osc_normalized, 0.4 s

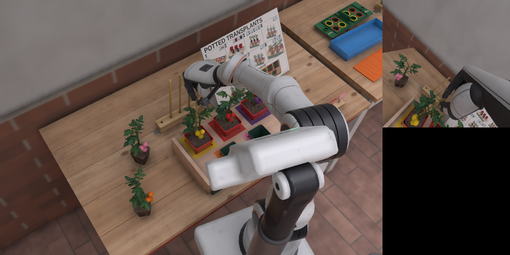R 572 16 1088, 9 -2 -100, 93 37 8, 0, tips 21 51 176, 23 80 178, 9 62 105, -14 57 93, -30 56 84. Base. Camera -211 353 2119, 54 -22 -82, -37 -93 0

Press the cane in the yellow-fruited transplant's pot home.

[0.000, 0.000, -0.008, 0.000, 0.000, 0.000, 1.00, 0.001, 0.007, -0.002, 0.002, -0.011, -0.003, 0.000, -0.005, -0.005, 0.000, 0.000, -0.010, -0.002, 0.006, -0.001, 0.000, 0.000, 0.000]
